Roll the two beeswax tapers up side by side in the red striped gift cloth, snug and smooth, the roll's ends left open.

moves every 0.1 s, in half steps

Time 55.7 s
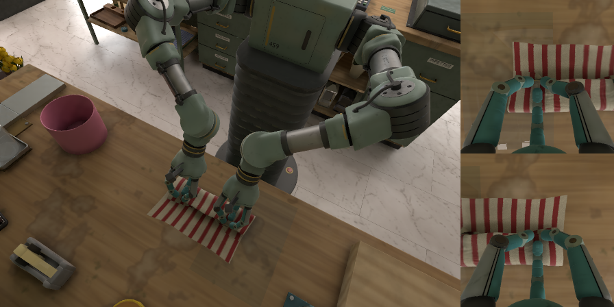C556 R480666327479589460445523580012t500485646i513508646m490506645e461576402 L514666310478589460403477501013t500515646i513492646m489494646e587577336

hold
Rm495502502
Rm494502502 Lm496498501
Rm493502503 Lm496498502
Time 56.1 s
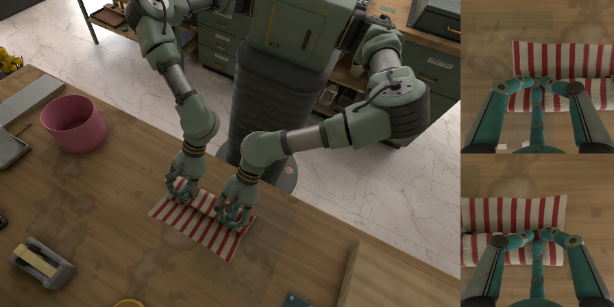C556 R480666328479589460445523580012t500485646i513508646m491506645e461576402 L514667310478589460403477501012t500515646i513492646m490494645e587577336

Rm493503503 Lm495497502
Rm492503503 Lm495497503
Rm491503503 Lm494497503
R498504499m491503504 L498500496
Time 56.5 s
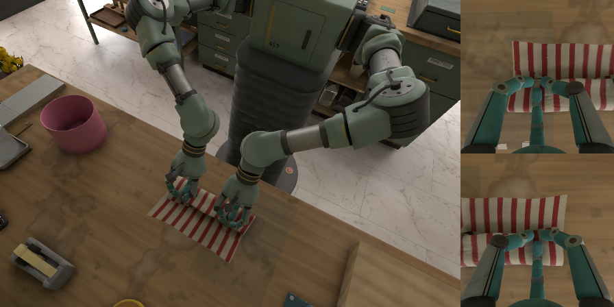C556 R480666328479589460445523580013t500485646i513508646m489507645e461576402 L514667310478589460403477501013t500515646i513492646m489493645e587577336

R495506493m491503504 L494502490m493497503
R492508486m491503504 L491504483
R489510480 L489506480m493497503
R488510477499500502500m490504505 L488506477499500502500
